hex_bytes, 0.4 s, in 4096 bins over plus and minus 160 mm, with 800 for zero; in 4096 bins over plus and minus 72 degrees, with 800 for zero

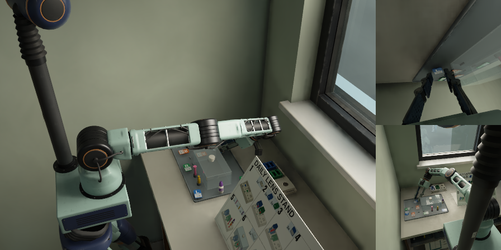R 111 1071 1343, -65 66 39, -52 0 -86, 37. Base. Camera 1110, -2 58 82, 100 4 0

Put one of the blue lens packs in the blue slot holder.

8557FF848800800800BB5800800800
